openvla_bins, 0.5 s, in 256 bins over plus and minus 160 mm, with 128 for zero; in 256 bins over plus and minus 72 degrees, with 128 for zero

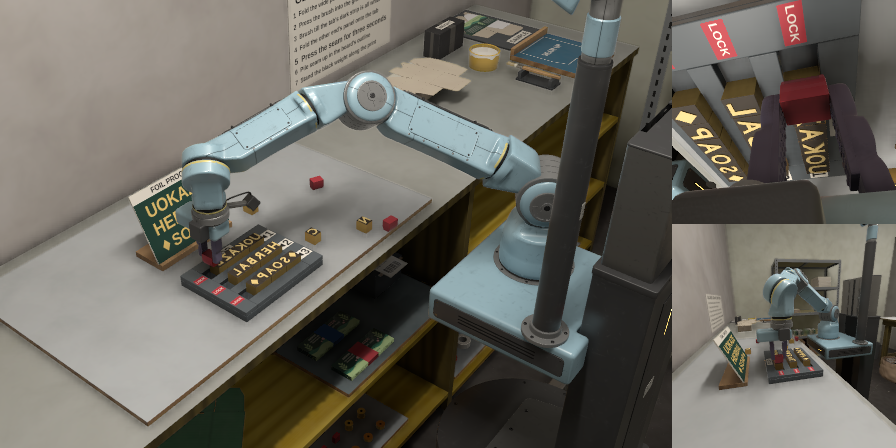R -232 60 1623, 0 82 57, -79 -35 50, 26. Camera 1064, 0 -82 -57

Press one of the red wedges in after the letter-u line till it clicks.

126 134 126 128 129 129 0
